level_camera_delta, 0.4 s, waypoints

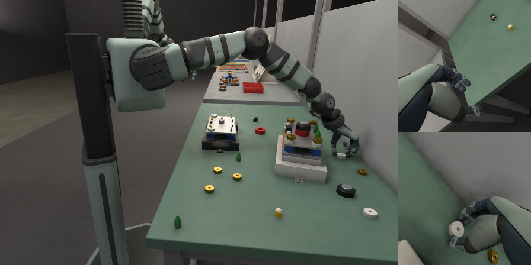R 493 380 772, 0 100 -1, 99 0 -12, 29, tips 12 18 104, 20 60 105, 5 60 105, -8 34 55. L -63 232 1372, 1 100 0, -100 1 -3, 37, tips 12 -15 105, 20 -64 105, 5 -64 105, -8 -34 55. Base. Camera 1248, 0 37 93, 100 -1 0

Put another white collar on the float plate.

R500501500500500500478t500505500i500495499m500495499r500500500 L500500500t500500500i500500500m500500500r500500499 B500500500
